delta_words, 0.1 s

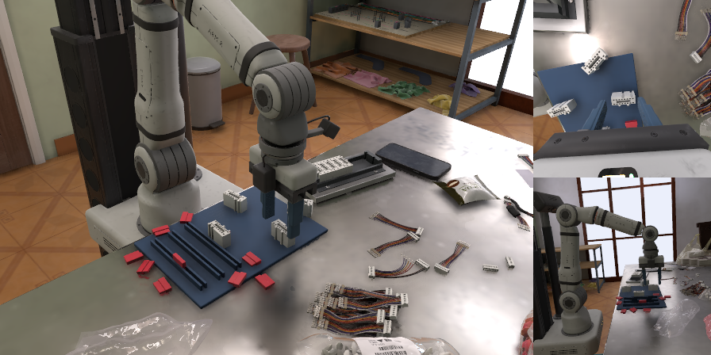R 28 475 638, 1 100 1, 60 0 -80, 55. Camera 1271, 1 52 85, 100 -1 0

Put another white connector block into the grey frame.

R down 5 tipaway 0
